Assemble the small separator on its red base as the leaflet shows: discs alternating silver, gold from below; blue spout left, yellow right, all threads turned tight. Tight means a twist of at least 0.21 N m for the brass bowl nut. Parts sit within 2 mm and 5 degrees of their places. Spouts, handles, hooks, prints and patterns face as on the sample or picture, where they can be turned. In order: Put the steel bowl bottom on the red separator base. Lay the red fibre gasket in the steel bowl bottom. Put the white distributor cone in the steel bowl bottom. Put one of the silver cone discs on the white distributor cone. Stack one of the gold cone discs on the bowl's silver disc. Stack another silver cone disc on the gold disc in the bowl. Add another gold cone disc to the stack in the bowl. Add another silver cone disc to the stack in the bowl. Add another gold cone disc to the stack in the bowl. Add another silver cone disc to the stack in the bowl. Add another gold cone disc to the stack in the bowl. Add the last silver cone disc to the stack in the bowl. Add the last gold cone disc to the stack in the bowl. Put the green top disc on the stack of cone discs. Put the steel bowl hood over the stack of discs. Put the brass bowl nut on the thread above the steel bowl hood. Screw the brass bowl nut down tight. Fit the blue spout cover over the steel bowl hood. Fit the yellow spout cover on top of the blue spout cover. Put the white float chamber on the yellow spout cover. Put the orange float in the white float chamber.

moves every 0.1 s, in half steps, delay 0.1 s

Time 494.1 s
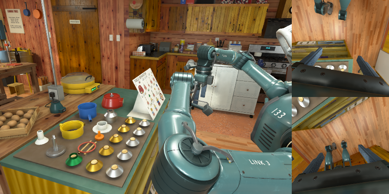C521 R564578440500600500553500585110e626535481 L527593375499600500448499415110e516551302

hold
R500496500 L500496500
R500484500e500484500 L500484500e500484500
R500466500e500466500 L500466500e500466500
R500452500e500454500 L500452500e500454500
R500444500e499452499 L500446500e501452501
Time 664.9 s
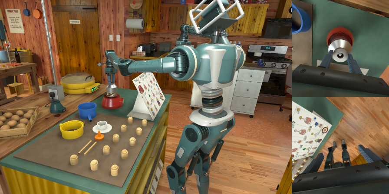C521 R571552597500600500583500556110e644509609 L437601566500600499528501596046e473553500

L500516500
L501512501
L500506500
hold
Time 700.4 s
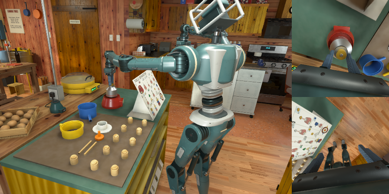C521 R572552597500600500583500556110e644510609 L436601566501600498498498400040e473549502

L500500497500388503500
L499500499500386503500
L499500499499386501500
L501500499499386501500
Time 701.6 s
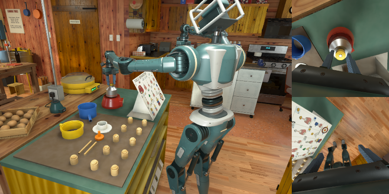C521 R572552597500600500583500556110e644510609 L437601566501600498568501574040e473551501

L501500501499388501500
L501500501499386501500
L501500501499386501500
L501500501499394501500
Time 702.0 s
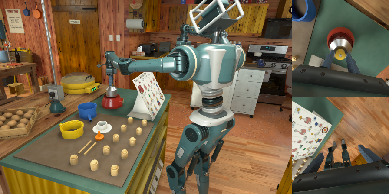C521 R572552597500600500583500556110e644510609 L437601566500600498493502600040e473552501

L501500501500434500500
L500500500500474500500
L500500500
L500500500500500500461
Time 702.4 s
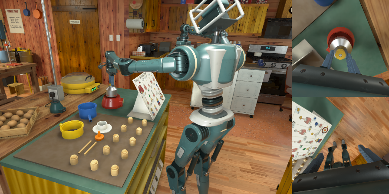C521 R572552597500600500583500556110e644510609 L437601566500600498455502589040e473553501

hold
hold
hold
L500500500500508500500
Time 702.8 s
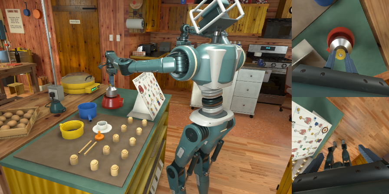C521 R572552596500600500583500556110e644510609 L437601566500600498455502589028e473553501

L500500500500544500500
L499500499500584500500
L499500499501604499500
L499500499501608499500
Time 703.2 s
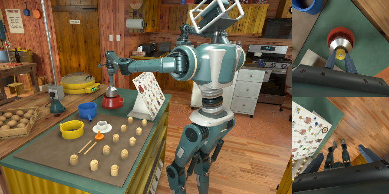C521 R572552596500600500583500556110e644510609 L437601566500600498493502600028e473552501

L499500499501610499500
L497500500501610499500
L497500500501608499500
L497500500501608499500
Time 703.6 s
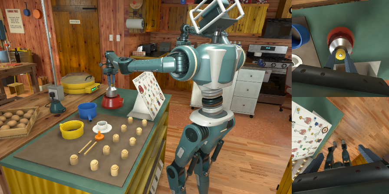C521 R572552596500600500583500556110e644510609 L437601565501600498565501576028e473551501

L499500501501610499500
L499502501501610499500
L499502501501610499500
L499502501501610499500
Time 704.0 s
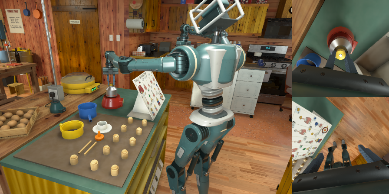C521 R572552596500600500583500556110e644510609 L436601565500600498600500509028e472550501

L497502503500610497500
L499502504500608497500
L500502503500608497500
L500502503503602497500
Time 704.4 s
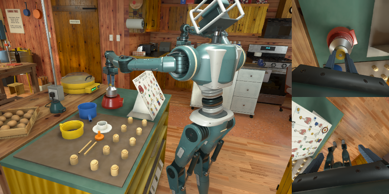C521 R572552596500600500583500556110e644510609 L436601566500600498577499436028e472550501

L500502503500568497500
hold
L501502501500506500500
hold
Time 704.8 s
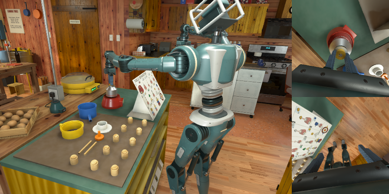C521 R572552596500600500583500556110e644510609 L436601566500600498547498412028e473549502

hold
L501502501500534497500
L500502503500564497500
L500502503501554499500
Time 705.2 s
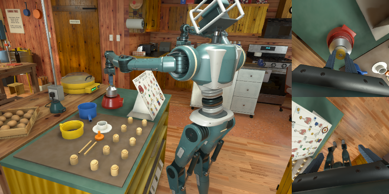C521 R572552596500600500583500556110e644510609 L436601566500600498533498405028e472549501

hold
hold
L500500503500502500500
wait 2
L500500503500518500500
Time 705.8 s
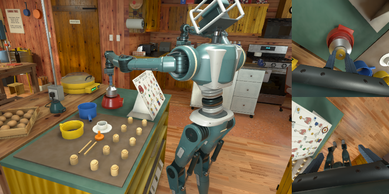C521 R572552596500600500583500556110e644510609 L436601566500600498518498402028e473549502

L500500503500530500500
L499500501500526500500
hold
hold
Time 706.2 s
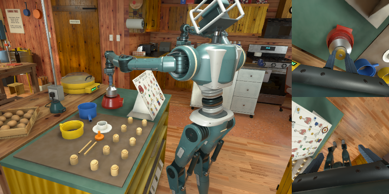C521 R572552596500600500583500556110e644510609 L436601566500600498506497400029e473549502

L500500503500494500500
L499500501500484500500
L499500501500484500500
hold
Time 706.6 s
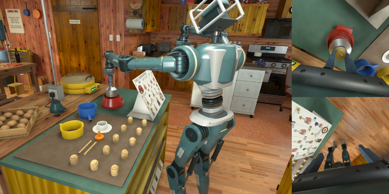C521 R572552596500600500583500556110e644510609 L436601566501600498510497401029e473549502

L500500503
hold
L500500503501500501514
hold
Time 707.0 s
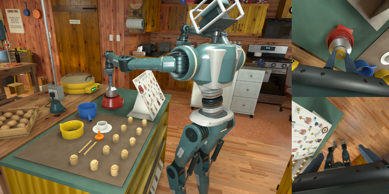C521 R572552596500600500583500556110e644510609 L436601566501600497514497401028e473549502

hold
hold
L499496499
L498482496
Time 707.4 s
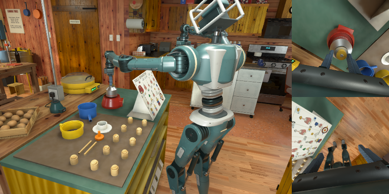C521 R572552597500600500583500556110e644510609 L436601566500600498514498401042e473549502

L498466493
L494466483500496500500
L491478475500490500500
L488494469500478500500
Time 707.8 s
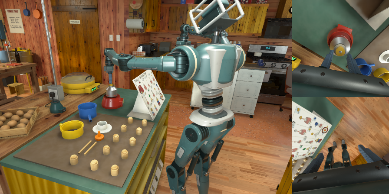C521 R572552597500600500583500556110e644510609 L435596565500600498515498401042e472547500

L489502468500468500500
L489506465500462500500
L488510461500460500500
L485514455500460500500
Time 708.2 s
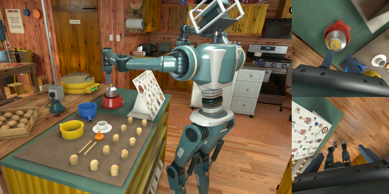C521 R572552597500600500583500556110e644510609 L433596558500600498535498406042e470547493

L483516454500460500492
L482518452500460500500
L483518451500460500500
L483518451500462500500
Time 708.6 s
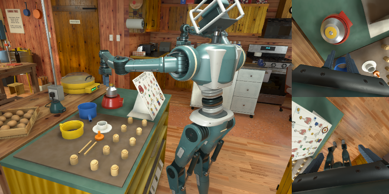C521 R572552597500600500583500556110e644510609 L430599548500600499560499420034e468549484

L483518451500462500500
L483518451500462500500
L483518451500460500500
L483518451500460500500
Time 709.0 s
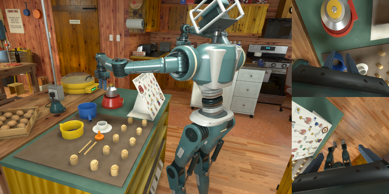C521 R572552597500600500583500556110e644510609 L427603538500600499580499440034e468550476

L483518451500460500500
L483516454500460500500
L485516455500462500500
L485518455500462500500
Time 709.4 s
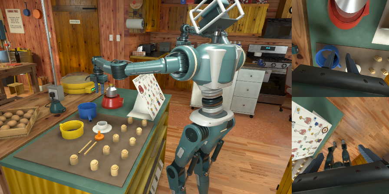C521 R572552597500600500583500556110e644510609 L423606528500600499594499465034e468551468

L485518455500460500500
L486516459500460500500
L488516461500462500500
L488516461500462500500
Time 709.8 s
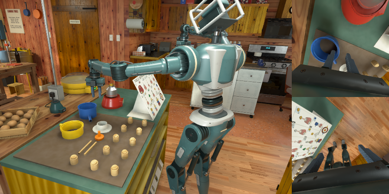C521 R572552596500600500583500556110e644510609 L420610519500600499600500493034e469551462

L488516464500462500500
L488516466499468501500
L488516466499472501500
L483526451500472500500
